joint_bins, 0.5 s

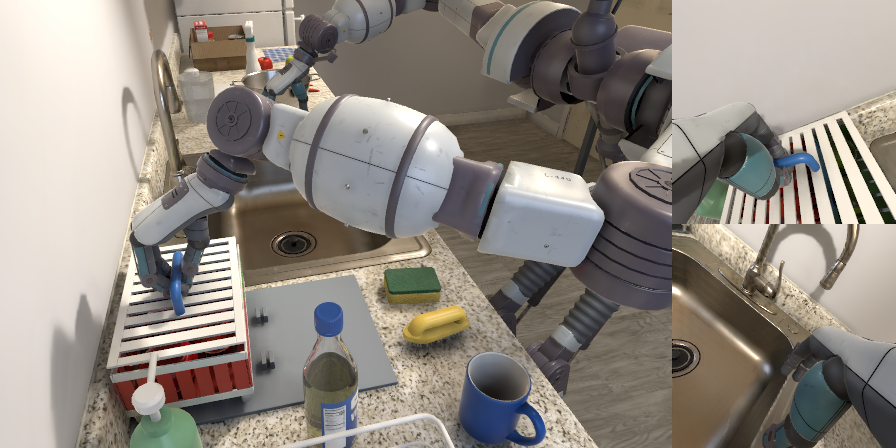R joints 69 106 -47 118 -97 44 -157, 571 -574 1006, 0 -1 -100, 100 0 0, 80, tips 21 8 154, 30 108 155, 6 108 155. L joints 120 30 -84 80 59 -73 57, 941 88 1063, 3 -2 -100, -100 -7 -3, 0, tips 20 -55 151, 29 -65 154, 6 -62 152. Torso joints 415. Base. Camera 933 648 1496, -32 -77 -55, -92 39 -1

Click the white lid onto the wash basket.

128 128 128 128 128 128 128 172 128 128 128 128 128 128 128 128 128 125 130 129 131 126 132 129 0 128 128 128 128 128 128 128 128 128 128 128 128 128
